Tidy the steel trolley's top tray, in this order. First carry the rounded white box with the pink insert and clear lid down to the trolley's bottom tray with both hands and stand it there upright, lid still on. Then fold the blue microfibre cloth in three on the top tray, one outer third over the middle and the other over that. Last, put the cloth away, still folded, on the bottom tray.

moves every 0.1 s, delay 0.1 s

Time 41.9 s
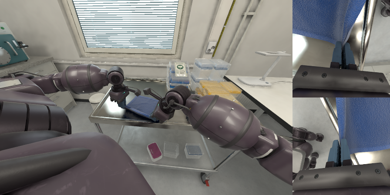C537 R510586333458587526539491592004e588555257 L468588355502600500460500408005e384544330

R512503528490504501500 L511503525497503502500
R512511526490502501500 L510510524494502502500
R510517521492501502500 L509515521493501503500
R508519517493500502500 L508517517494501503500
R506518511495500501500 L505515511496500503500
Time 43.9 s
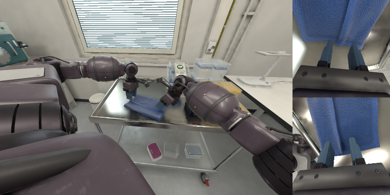C537 R522586357452585520554511584036e573550266 L479589377497599489456489411036e402535347

R513502520506514505500 L510500521
R513502521506514505500 L510501521
R512501521505514505500 L510501520501500499500
R511501520505514505500 L510501520
R510502517505512504500 L508501518
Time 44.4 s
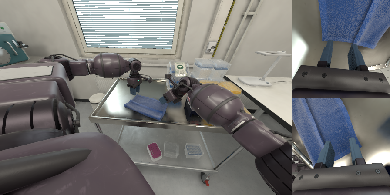C537 R528586368452578541572509569036e574552266 L484588388498599490456490411036e409535352

R508502513504509503500 L507501513
R505500507502505502500 L504500506
L501500502
hold
R500501500
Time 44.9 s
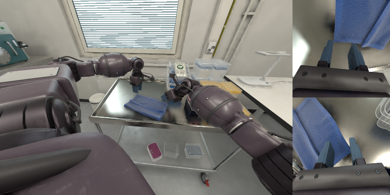C537 R531586373454573551580509559036e573554265 L487589393498600491456491411036e413537354

R500502501 L500502500
R498509503 L501510500
R497516504 L502519500
R497520505 L502523500
R499518504 L502521500
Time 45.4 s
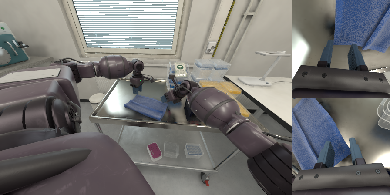C537 R531590374454573551580509559036e571555266 L487593393498600491456491411036e413540354

R499513501 L501514500
R499510500 L500510500
hold
L500502500
hold
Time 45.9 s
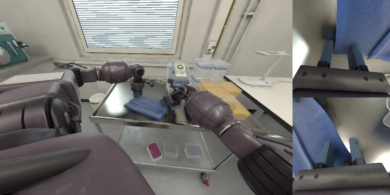C537 R530595375454573551580509559036e568557267 L488600393498600491456491411036e414544354

hold
R500503500500501500490 L500502499500500500490
R499504499500501500490 L499503498500500500490
R498504498500500500490 L499503497500500500490
R497504498
R496503498498500501490 L498502497499500500490
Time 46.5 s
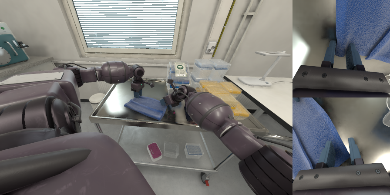C537 R530596375455572552581508558028e568557266 L488600393498600492456492410027e414544354

R496503498498500501490 L498502497498500500490
R496503498499500500490 L498502497499500500490
R497503498499500500490 L499502498499500501490
R498503499499500500490 L499502500500500500492
R500503501499500500491 L500502501500500500492
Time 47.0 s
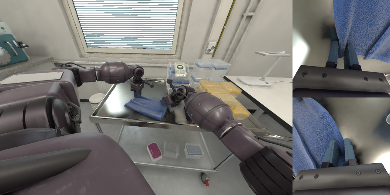C537 R529595374455573552581509558011e569558266 L487600392498600491456491411017e413544354

L499502500500500500492
R502504501500500500495 L500502501500500500493
L500502501500500500495
L500502501500500501495
L499502501500500501495
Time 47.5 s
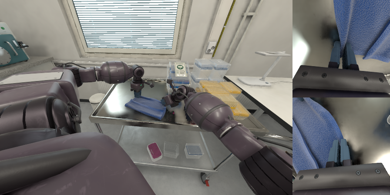C537 R529595375454572552581509558003e569558266 L487600392498600491456491411010e413544354

hold
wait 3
R500497497499499498500 L499495498500500500500
R498489494499497496500 L497487495501500499500
R496479489499495495500 L496479492503500498500
R493475486500493494500 L494475489504500498500
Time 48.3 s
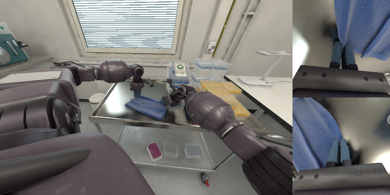C537 R528594373455574550580508560003e570556265 L486597391498600492456492411007e411541353

R492481484499492494500 L494480487504500499500
R492489485497491494500 L493489486502500499500
R492493484496490494500 L493493486502500499500
R491493484497490493500e503495500 L493493486502500499500
R491495484498490493500 L493494486502500499490
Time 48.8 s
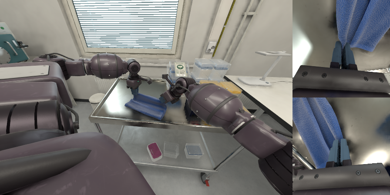C537 R525585365457580542571502570003e576551265 L483589384501600497456498410006e405532349

R492499485498490493500 L493498486502500499500
R492503485499490493500 L493502487503500499500
R491505483499491493500 L493505486504500499500
R491506483500491493500 L493506485504500498500
R492507484500491493500 L493507485503500498500
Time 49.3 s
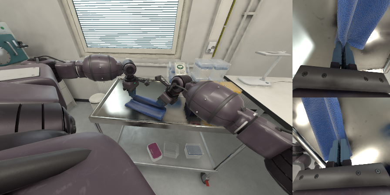C537 R520585357461586533558496581003e577549265 L480588377503600503456504410005e398535344

R492510484499491494500 L493510486503500499500
R492514484499492495500 L493513486
R493515487499494496500 L494514488
R496514490499496498514 L496512491500500499512
R498508495 L498508496
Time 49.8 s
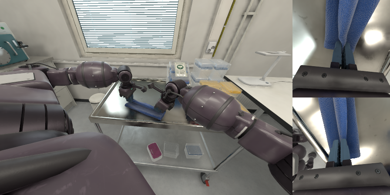C537 R516590349466590527546491589003e579550264 L476593370505600507456509410005e392539339

R499504498500499500500 L499504498500500500500
hold
hold
hold
hold
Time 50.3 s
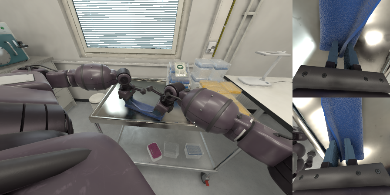C537 R516592348466590526544491589017e579551264 L476595369506600507456509410017e391540338

hold
R500500499 L499500499
R498502495 L497502496
R496503491 L495504492
R494503488 L494503488
R494500488 L494500487
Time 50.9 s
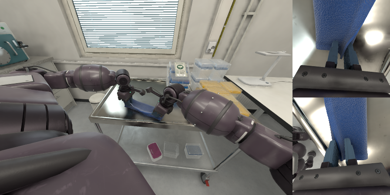C537 R514593346466590526544491590017e580552263 L475595367506600507456509410017e390541337

R495493490 L495493490
R498485494 L497486494
R501478496 L499481498
R503474496 L499480501499498500500
R506476494 L499483503498492499500
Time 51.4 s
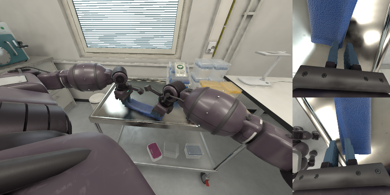C537 R513586342466590526544491589017e583550262 L473590363506600507457509410017e387541334

R507481493 L500487504497486498503
R506487493 L501493504497482497500
R505492494500500500503 L502496505497481497505
R505495494 L502499504497481497500
R505497494 L503499504496481497507
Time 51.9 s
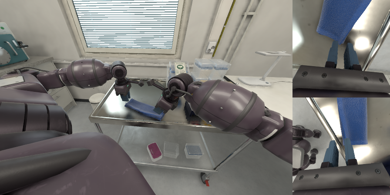C537 R516579339466590526544491589017e587545261 L473585365508600504479506402018e388542334

R505497494 L502501503496481497500
R504498494500500500503 L502501504496481498500
R504498495 L502501504496482498500
R505499494500500500504 L503501504496482498510
R508498491 L502502504496481498500
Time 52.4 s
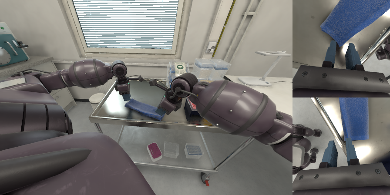C537 R518577335466590526544491589026e591545259 L474585367512599500516498401031e388544334

R510498487500500500505 L502501504495481498509
R511497484 L503501503495481498500
R512498484499500500505 L502502503495481498508
R513498483 L502502504495482499500e502500502
R513498483 L502502504495482499500
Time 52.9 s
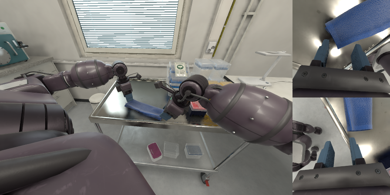C537 R524576328466591526544491589036e597545254 L475586369516599496547489413052e389547335

R513497483 L503501504495482499500
R512497484 L502502503495481499500
R512497484 L502502504495481499500
R513498483 L502502504495482500500
R513498483 L503501504494482500500
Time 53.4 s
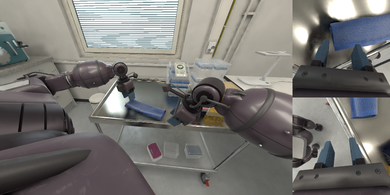C537 R530575320466591526544491589036e605545247 L476587371519598493573481434052e390548335

R512498484 L503501503494482499500
R510498487 L502501503495485499500
R508498490 L501501502497489500500
L501501501498494500500
R502500498 L500501500
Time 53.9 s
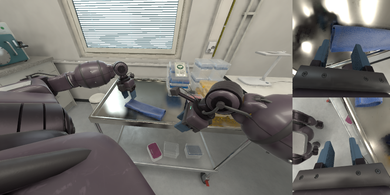C537 R536574313466591526544491589036e611545240 L478587372522597490587476457052e391549336

L500500500500500500500
hold
L500502500
L500512500500501501500
L501522499501502502500
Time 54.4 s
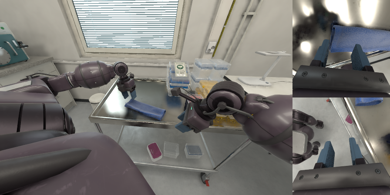C537 R536574313466591525544491589036e611545239 L477588373522597490587476457052e391549336

L502524499501502502500
L501520499501501502500
L500515500501500502500
L499510500501500501486
L499505500499500498500
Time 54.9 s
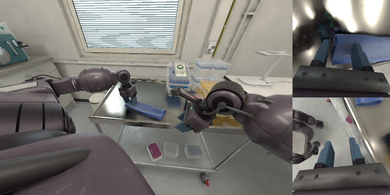C537 R536574313466591525544491589036e611545239 L478598372518598491587479455052e393551337

L498502501497500494473
L498502501495500491500
L498501501495500490490
L499502500495500490490
L499502500495500491490
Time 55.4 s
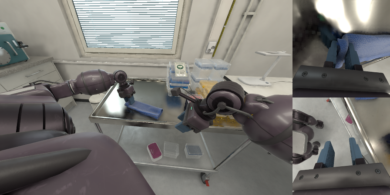C537 R536574313466591525544491589036e611545239 L477598372530594485583466457018e391556333

L499502500497500494491
L499503500498500496493
L499503500499500498493
L499503500499500499493
L500503500500500500494
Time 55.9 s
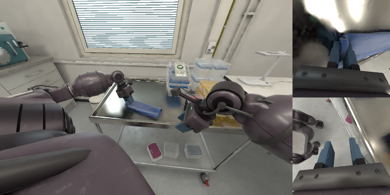C537 R536574313466591525544491589036e611545239 L477598373538590481580457458013e390560330

hold
hold
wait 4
Le498491502
Le497481505
Le495473506
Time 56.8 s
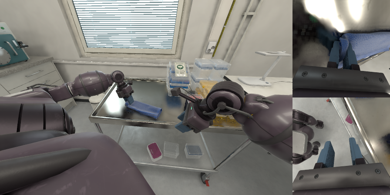C537 R536574313466591525544491589036e611545239 L477598373538590481580457458013e390559331

Le496469507
Le497468507
L500501500e500472507
L500493500500500499500e499482503
L501481500499500498500e498490500
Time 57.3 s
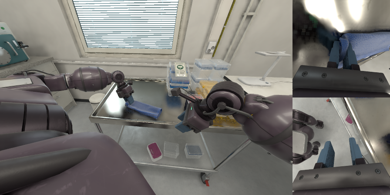C537 R536574313466591525544491589036e611545239 L477598373538590480580457459013e388544334

L503464498497500495500e496495497
L504450498496501493500e496495497
L503443495496502492500
L504442491496503493500
L504443484496507494500
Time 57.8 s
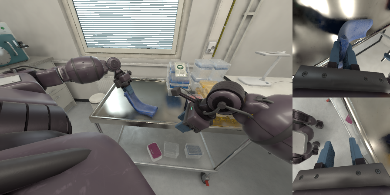C537 R536574313466591525544491589036e611545239 L478576371546585476575448460012e386541333

L504444477496511494500
L503448469497515495500
L503452464498518496500
L502455460498520498500
L502456459497520498500e506489509
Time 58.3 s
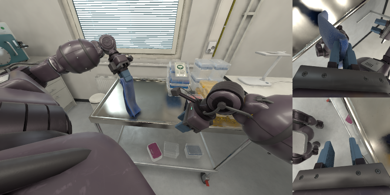C537 R536574313466591525544491589036e611545239 L480550357546580462560440447012e387539334

Re500503500 L502459458496521498500e508487509
L501464459496521497500e509488509
L500478462493519497500
L498491465490517497500
L495506468487516497500
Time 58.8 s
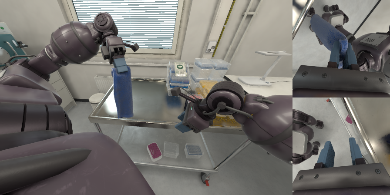C537 R536574312466591525544491589036e611546239 L479533337532575442538434435012e390534337

L494517472485514497500
L494528474483511497500
L491534475482508498500
L486540476483501498500
L483544480486494499500e476532463
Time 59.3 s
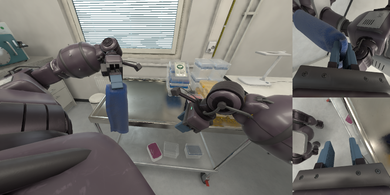C537 R536574313466591525544491589036e611546239 L476544322521554419522416450011e388542334

L482543485490487499500e472531453
L482538489494483499500e473525448
L484534493497480500500
L484530496498480500500
L484527497499480500500
